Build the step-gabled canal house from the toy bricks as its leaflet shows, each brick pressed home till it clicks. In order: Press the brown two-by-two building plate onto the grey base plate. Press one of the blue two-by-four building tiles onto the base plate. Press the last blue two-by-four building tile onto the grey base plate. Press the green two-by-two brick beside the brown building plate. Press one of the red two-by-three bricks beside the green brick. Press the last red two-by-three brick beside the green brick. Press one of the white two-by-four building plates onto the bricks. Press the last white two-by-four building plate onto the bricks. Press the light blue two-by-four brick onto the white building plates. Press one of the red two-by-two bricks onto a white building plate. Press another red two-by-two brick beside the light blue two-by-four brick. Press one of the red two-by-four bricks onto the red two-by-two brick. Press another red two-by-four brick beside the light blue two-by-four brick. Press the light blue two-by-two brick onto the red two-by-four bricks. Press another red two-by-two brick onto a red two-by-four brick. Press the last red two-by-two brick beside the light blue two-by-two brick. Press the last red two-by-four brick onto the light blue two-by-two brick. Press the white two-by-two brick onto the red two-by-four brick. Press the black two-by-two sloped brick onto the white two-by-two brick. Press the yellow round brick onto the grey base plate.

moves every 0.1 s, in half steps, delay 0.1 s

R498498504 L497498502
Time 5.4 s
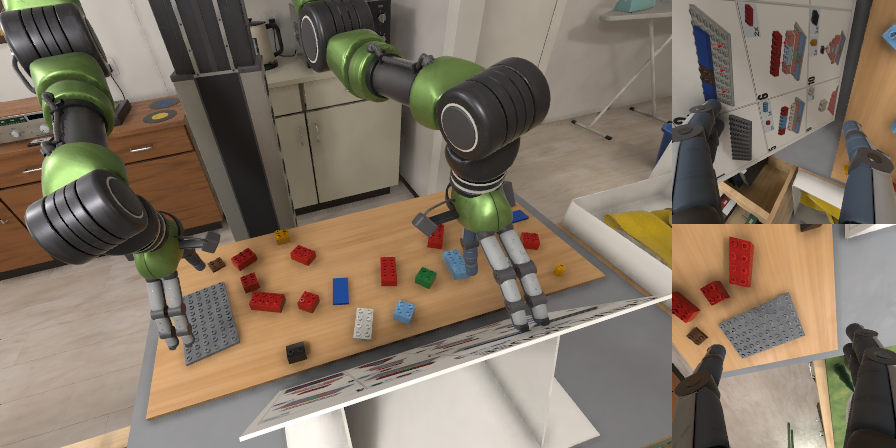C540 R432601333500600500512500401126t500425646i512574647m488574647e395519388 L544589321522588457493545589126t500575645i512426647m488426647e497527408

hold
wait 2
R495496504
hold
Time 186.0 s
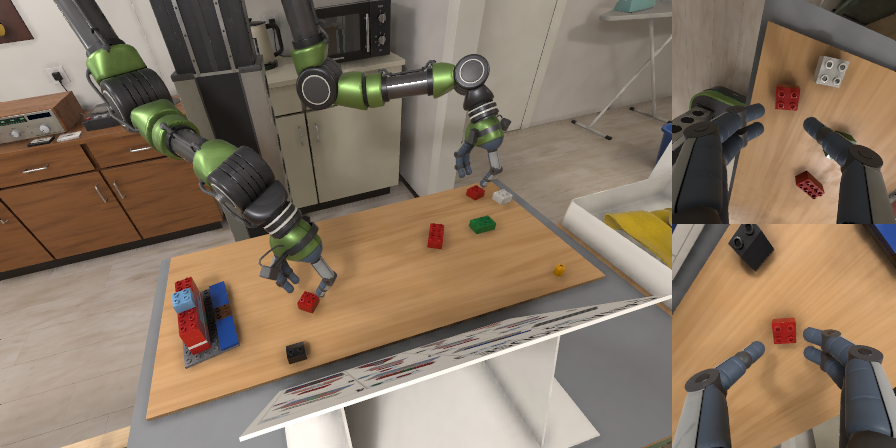C540 R475619350500600500408500540042t500470645i512529647m488529647e397550416 L579618429499600500548501412042t500530645i512471646m488471647e486563462

hold
hold
R498498501
hold
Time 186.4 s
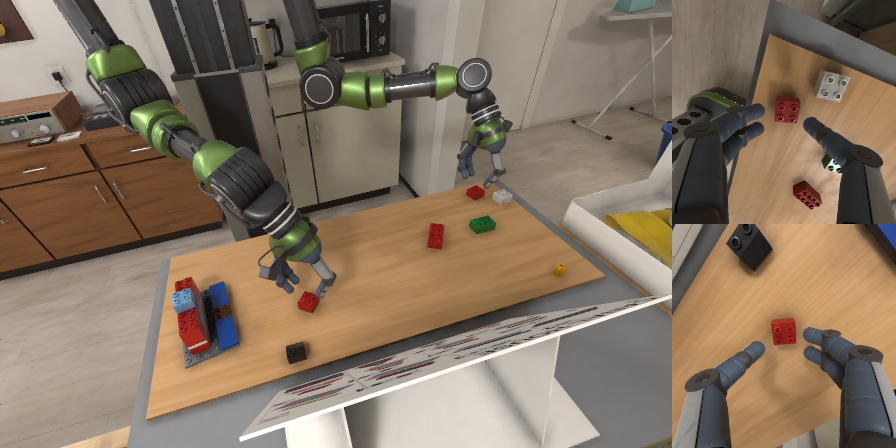C540 R475619350500600500408500540042t500470645i512529647m488529647e397550416 L580620430500600500550500413042t500530645i512471646m488471647e486563462

hold
hold
R496498501 L496498501
hold
L496496501
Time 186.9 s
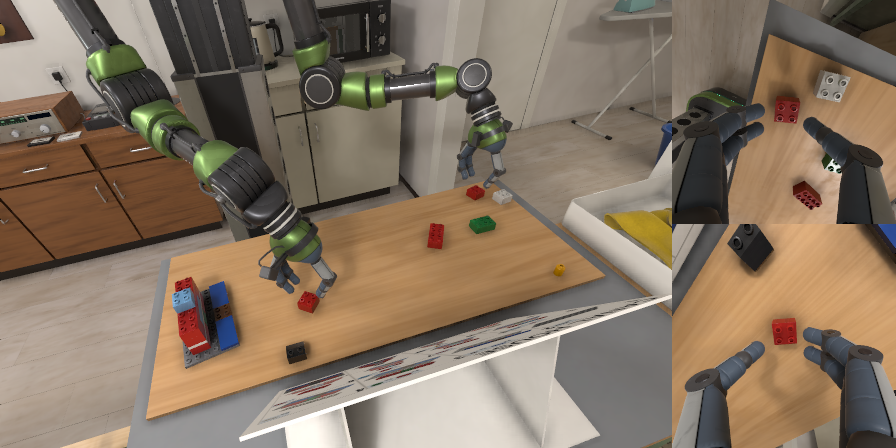C540 R475619350500600500408500540042t500470645i512529647m488529647e397550416 L580620430500600500550500413042t500530645i512471646m488471647e486563462

R497498502
hold
hold
R498518501 L500518497500502500500
R497538500 L501538494500504500500
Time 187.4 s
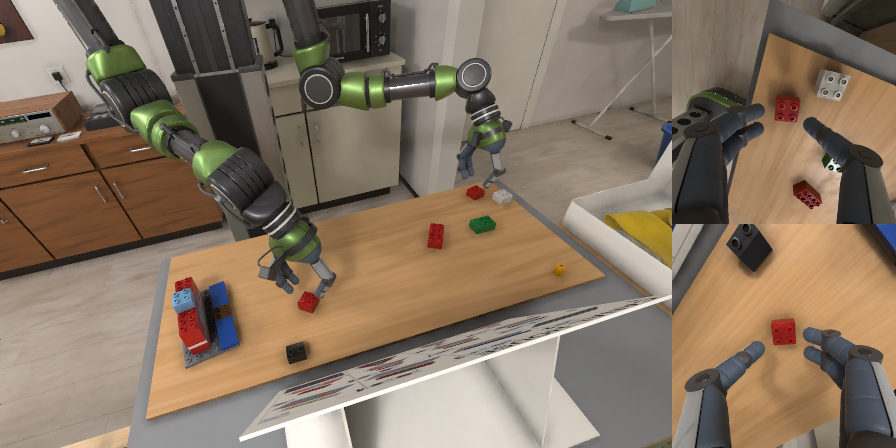C540 R475619350500600500408500540042t500470645i512529647m488529647e397550416 L580620430500600500550500413042t500530645i512471646m488471647e486563462

R497548500 L501548494
R498544501 L500542497
R497528502 L500526500
hold
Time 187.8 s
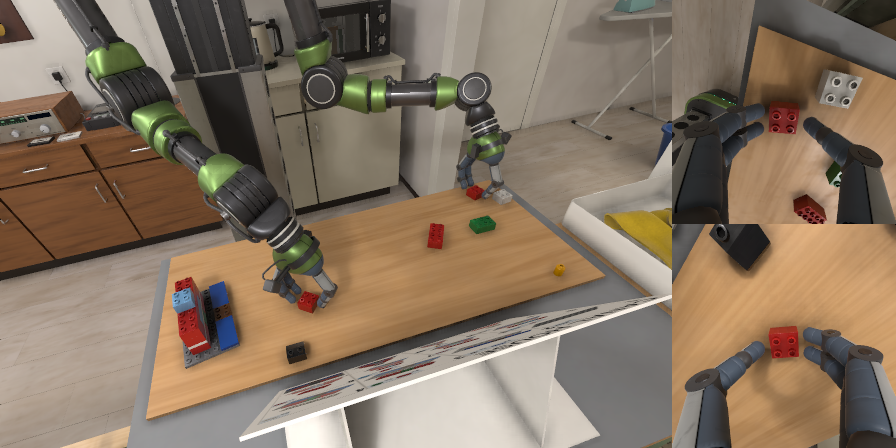C540 R475628350500600500408500540042t500470645i512529647m488529647e398548415 L580628429500600500548500412042t500530645i512471646m488471647e487563461

hold
Rt500504500i500496500m500495500 Lt500496500i500503500m500505499
R498498501t500511500i500489500m500489500 L497498502t500489500i500511500m500512499
Rt500507499i500494499m500494499 Lt500492498i500505499m500506498
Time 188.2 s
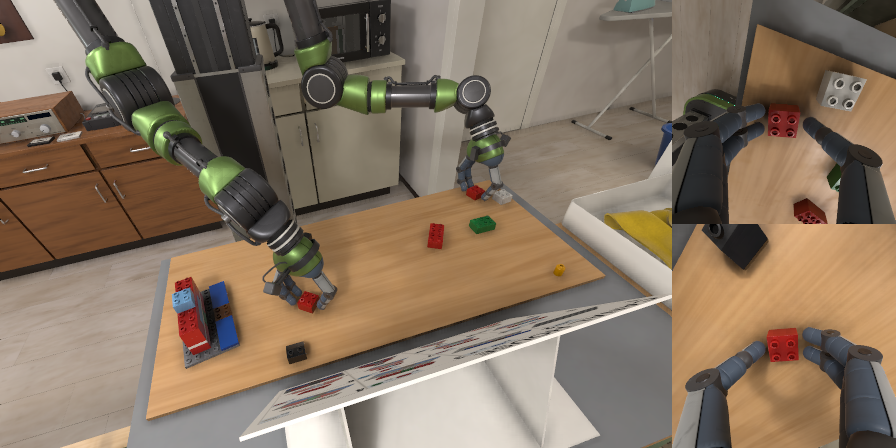C540 R474628350500600500408500540038t500472645i512527647m488527647e398548415 L580628429500600500548500412039t500528645i512472646m488473647e487563461

Rt500502500i500498500m500497500 L498500501t500498500i500501500m500502500
Rt500506498i500495498m500495498 Lt500495499i500503500m500503500
Rt500518494i500485496m500485496 Lt500484495i500513497m500513497
Rt500528487i500477491m500477491 Lt500473488i500522492m500522492
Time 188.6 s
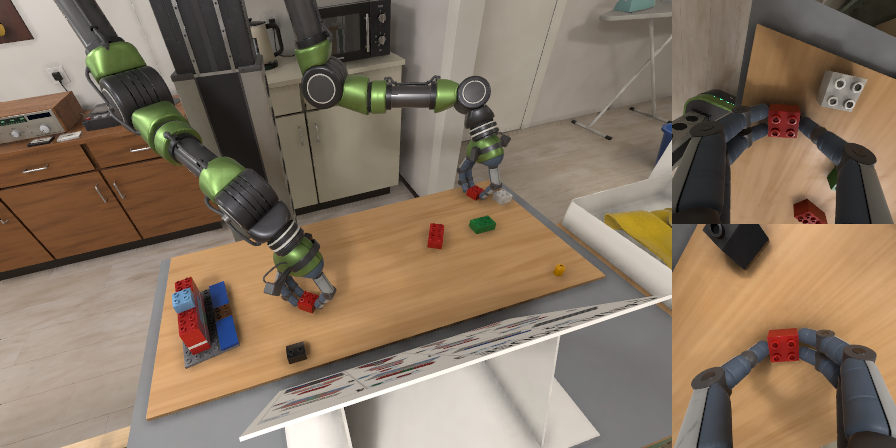C540 R475628350500600500408500540028t500477645i512522646m488522646e398548415 L580629429500600500548500412029t500523645i512477646m488477646e487563461

Rt500530485i500476490m500475490 Lt500471485i500524490m500524490
Rt500529486i500476490 Li500524490m500525490
Rt500528487 Lt500472487i500525490
Lt500473487
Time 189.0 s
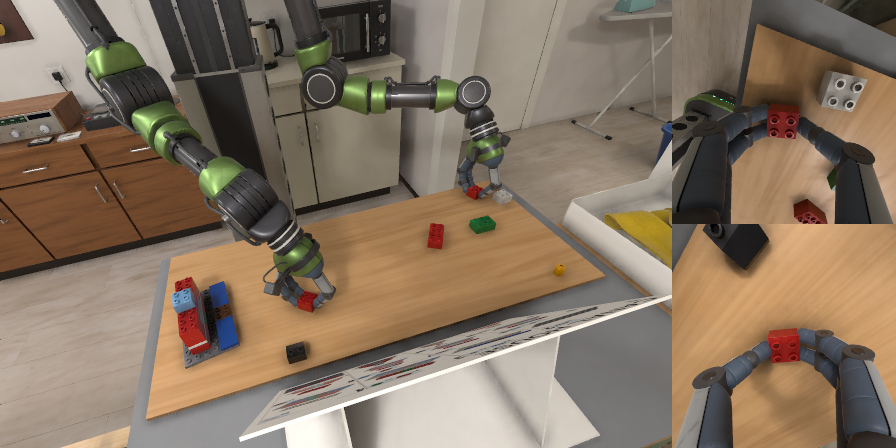C540 R475628350500600500408500540025t500479644i512522646m488521646e398548415 L580629429500600500548500412025t500520644i512478646m488478646e487563461

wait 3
R498496501
R496480501
R489462498500496500500
R468442494498486501500
R446432485498474501500
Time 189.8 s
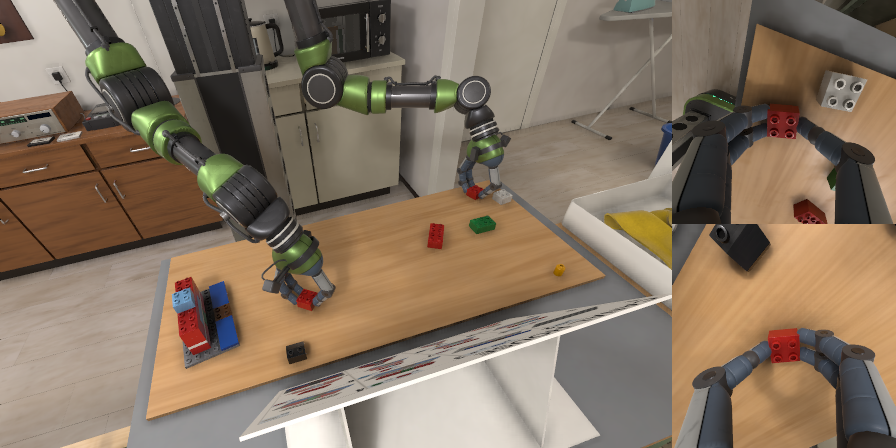C540 R474624349500600500408500539025t500479644i512522646m488521646e396550416 L580629429500600500548500412025t500520644i512478646m488478646e487563461

R427430479500466503500
R416436475501460502500
R410444472501456502500
R409452471501454502500
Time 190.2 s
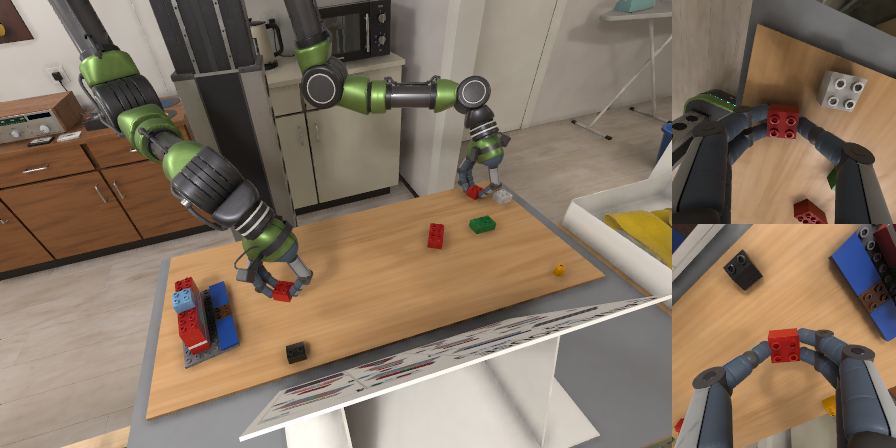C540 R462613345499600499402500519025t500479644i512522646m488521646e389553416 L580629429500600500548500412025t500520644i512478646m488478646e487563461

R409458471500454503500
R407462472500454503500
R404466472500454503500
R404470472502456503500 Lt500474488
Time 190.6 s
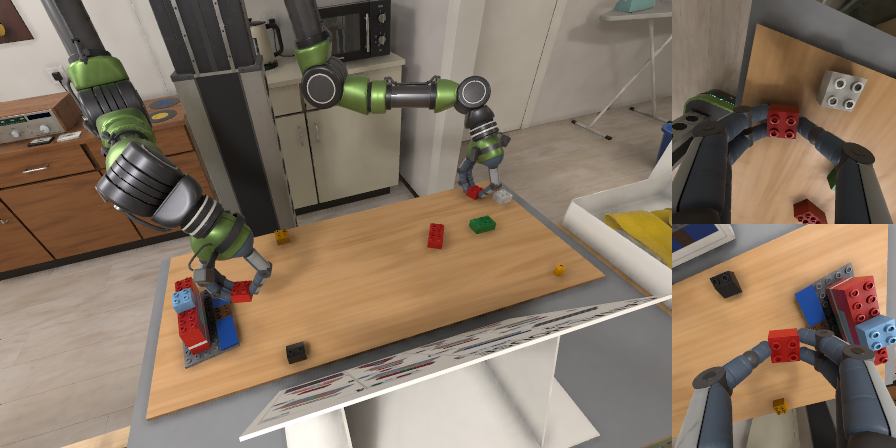C540 R445606340498600499400498491025t500479644i512522646m488521646e383553413 L580629429500600500548500412025t500520644i512478646m488478646e487563461

R406474470502456503500
R413482473502460503500
R432494479500468503500
R452506486500478503500
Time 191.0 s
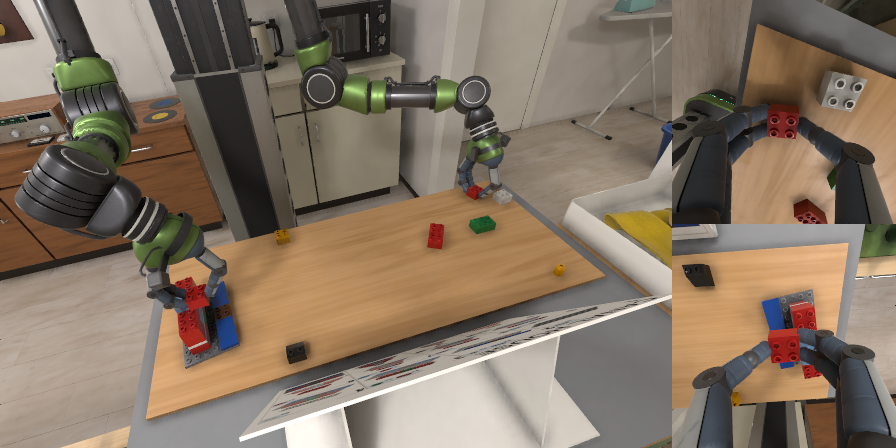C540 R431602335498600499405497468025t500479644i512522646m488521646e380552409 L580629429500600500548500412025t500520644i512478646m488478646e487563461

R472506493
hold
R496500501
hold
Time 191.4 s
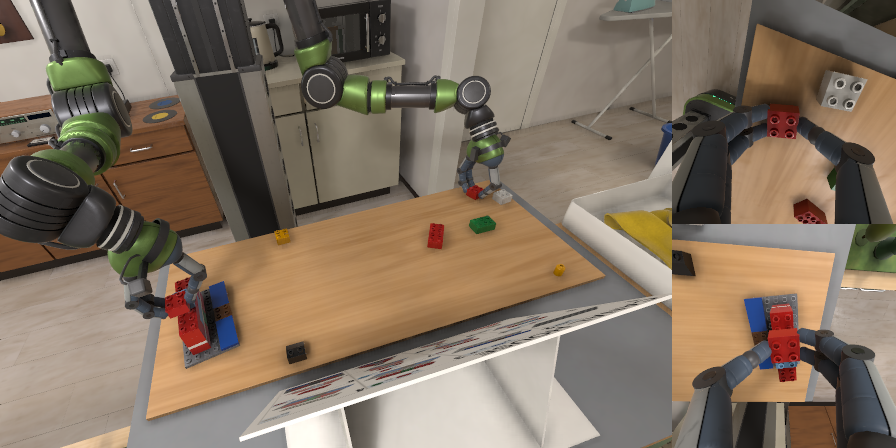C540 R425603333496600498409496459025t500479644i512522646m488521646e379551407 L580629429500600500548500412025t500520644i512478646m488478646e487563461

hold
R498520504502500499500
R496538505
R496544505
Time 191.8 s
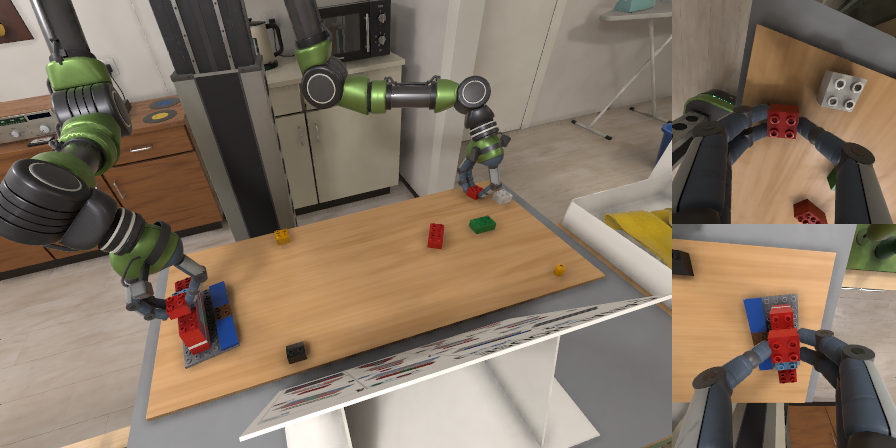C540 R425606333497600499409497459025t500479644i512522646m488521646e379551407 L580629429500600500548500412025t500520644i512478646m488478646e487563461

R496534505
R499518508 Lt500474489i500526489m500526489
R499506508
R496500508
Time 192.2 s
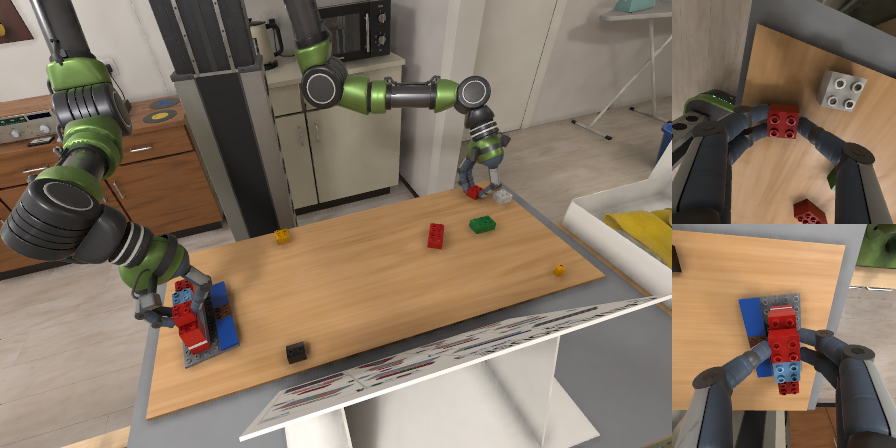C540 R425610334497600499409497459025t500479644i512522646m488521646e378552407 L580629429500600500548500412025t500520644i512478646m488478646e487563461

R492500503
R494500499
R499502498
R500508500t500527488i500475490
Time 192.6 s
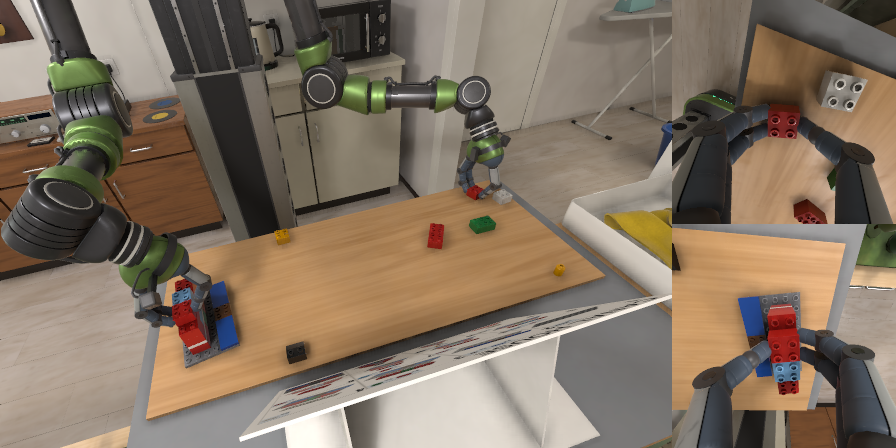C540 R425610334497600499409497459025t500479644i512521646m488521646e378552408 L580629429500600500548500412025t500521644i512478646m488479646e487563461

R498516501
R498522501
R498526501
R498522501
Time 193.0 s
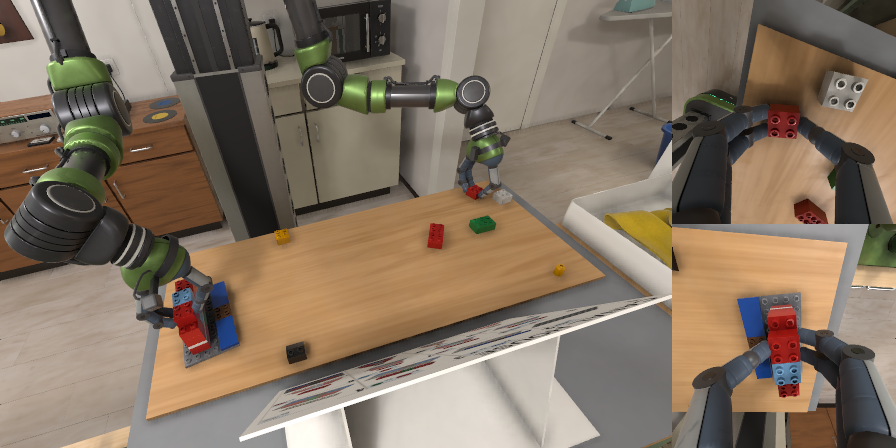C540 R425611334497600499409497459025t500479644i512521646m488521646e378551407 L580629429500600500548500412025t500521644i512478646m488479646e488562461

Rt500528487i500476491
hold
hold
R497510502t500514494i500487496m500487496 L489482496500502500500
R497500502t500499500i500499500m500499500 L477466490500504500500
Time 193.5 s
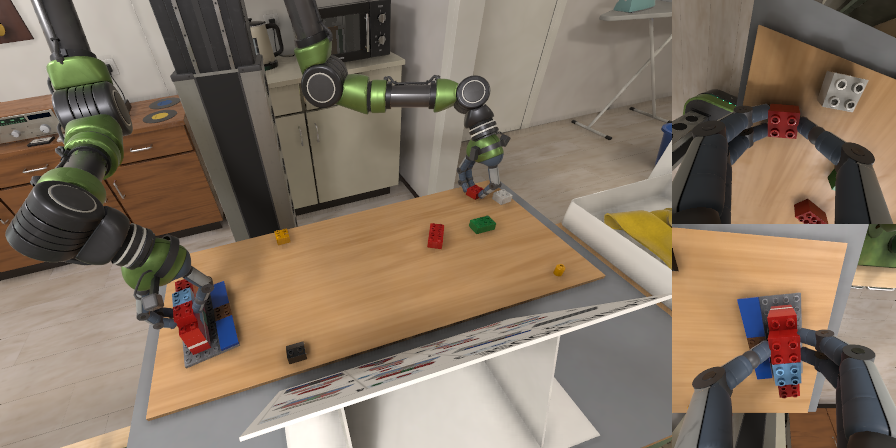C540 R425611334497600499409496459025t500480644i512522646m488522646e378551407 L580628429500600500548500412025t500521644i512478646m488479646e487563461

R497498502t500498500i500501500m500501500 L452452476500510500500
R497494502t500498500i500502500m500502500 L425450463500516500500
R497476502500496500500t500498500i500502500m500502500 L399454455500522500500
R495454506499490498500 L386458450500526500500
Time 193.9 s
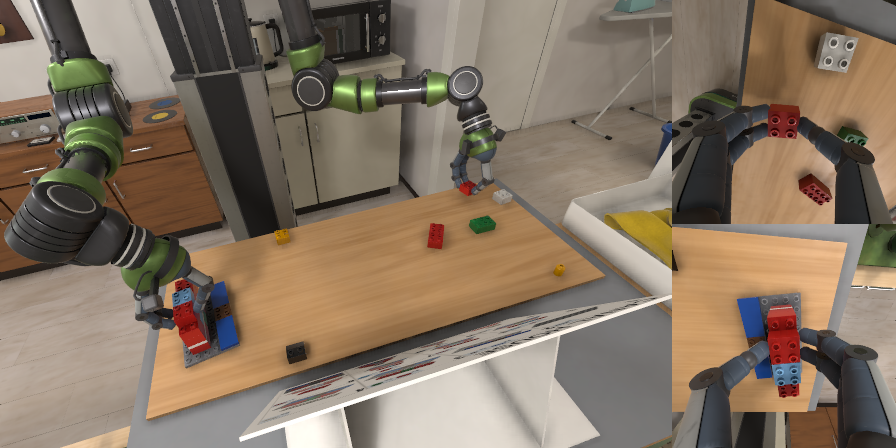C540 R425611334497600499409497458031t500476644i512524646m488524646e378552408 L569620423500600500540500408025t500521644i512478646m488479646e478564463

R488446514492472496500 L378464446500530500500
R482452523481454492500t500499501i500501500m500502500 L377468445500532500500
R475462531467438489500t500498501i500502500 L375472443500534500500
R473468535454430489500t500498501 L377474442500536500500
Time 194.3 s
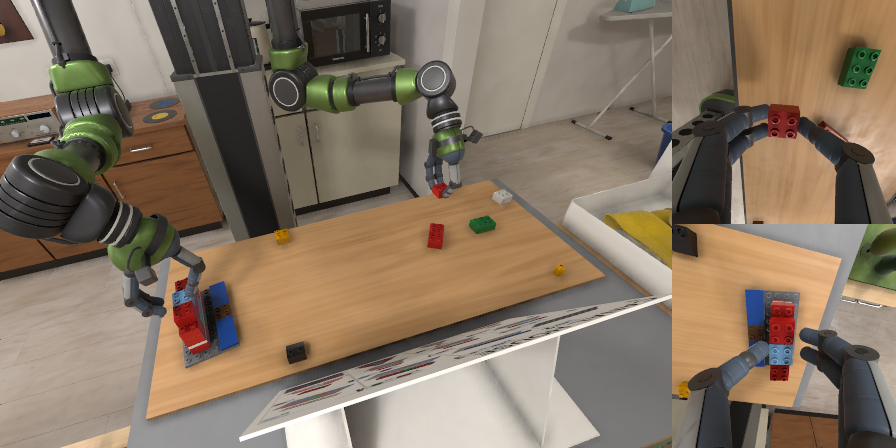C540 R423602337502599489421495439034t500475644i512525646m488526646e376554412 L548614413501600501522501403025t500521644i512478646m488479646e465564467

R470474537446426491500t500498501 L375476443500540500500
R469478538442426496500t500498501m500501500 L375478443498542501500
R470480540441426504500 L375480443500544503500
R470482540441426511500 L376480440500544503500
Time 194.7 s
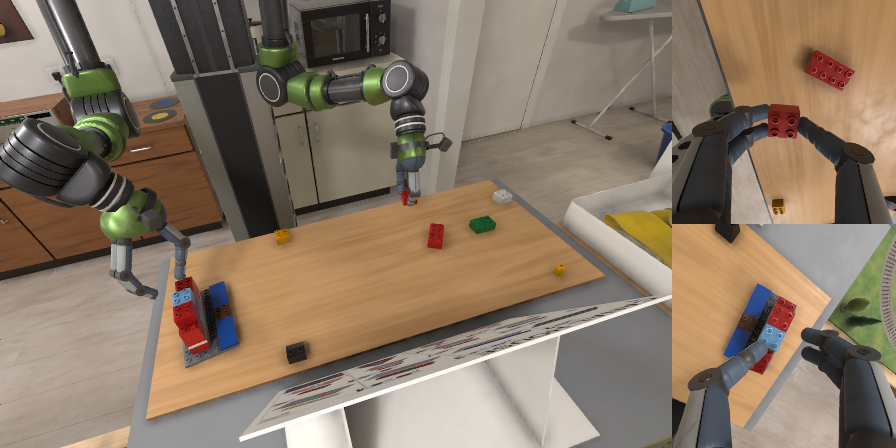C540 R418598341515592463449475417037t500473645i512527646m488527646e371560424 L529611404502600501501501400025t500521644i512478646m488479646e460563472

R471484539444426522500 L376482440501546502500
R469484538447426529500 L377484439500548500500
R469484538454426539500 L376486440500548500500
R468484541459428545500 L376486440500548503500
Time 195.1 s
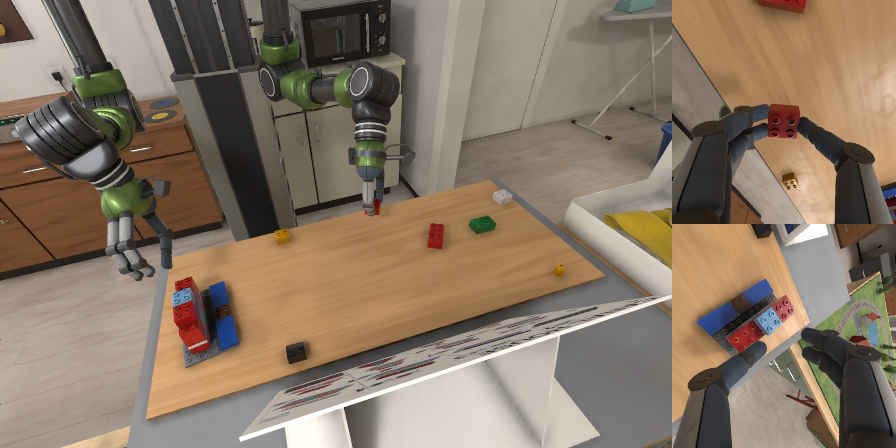C540 R413595347526578443493443418037t500472646i512527646m488527646e366563440 L507608393502600501473502404025t500521644i512478646m488479646e460563478

R468486541465428553500 L376486440500546503500
R468486541469428558500 L376486440500546503500
R467486539473430560500 L376486440501544502500
R467486539478430561500 L375488439501544502500
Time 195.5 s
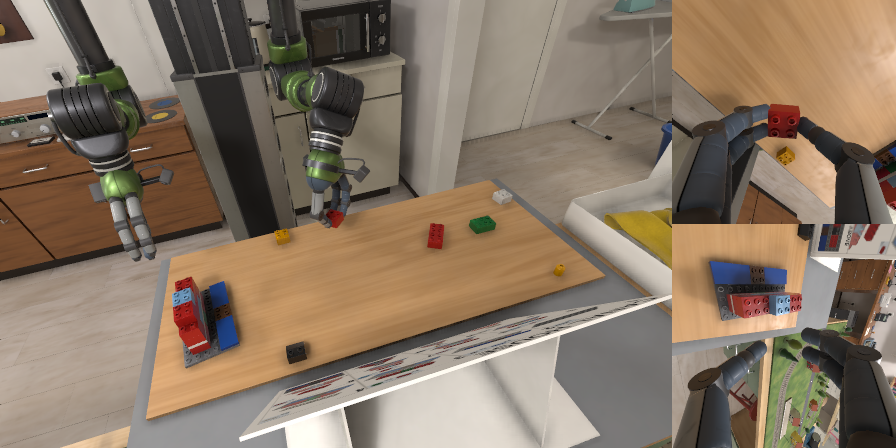C540 R407592355527574439552435444037t500472646i512527646m488527646e360564452 L483605382503600501445503417025t500521644i512478646m488479646e467563477

R469488538487430562500 L375488439501542502500
R469488538492428563500 L375488439500540503500
R470490537502428563500 L375488439500536503500
R471490534511428562500 L375490439501534502500
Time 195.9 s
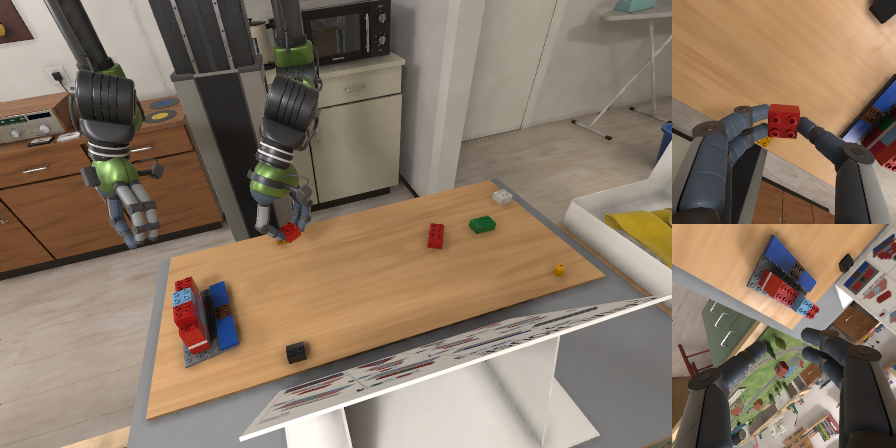C540 R402590362524580445589459480037t500472646i512527646m488527646e357564456 L461603371503600502426503433025t500521644i512478646m488479646e470564466

R472490533519428558500 L375492439501532502500
R474492532526426555500 L373492437501530502500
R474494532533424551500 L373492437501528502500
R473494530536424545500 L376494440501526502500
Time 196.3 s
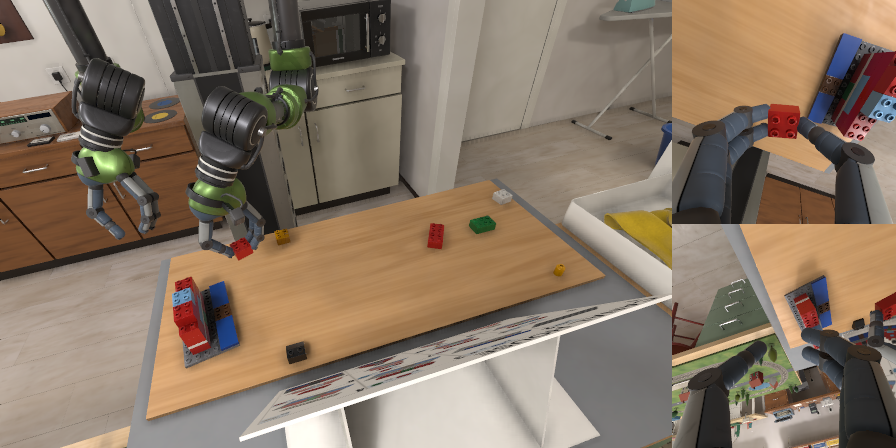C540 R397589367514593467598492520037t500472646i512527646m488527646e358564455 L440602360504600502415504448025t500521644i512478646m488479646e468563451

R473496530540424540500 L384496444500522503500
R474498529539426533500 L397500452498518501500
R477502527535432524500 L421504464498514501500
R482506523526444515500 L446510478
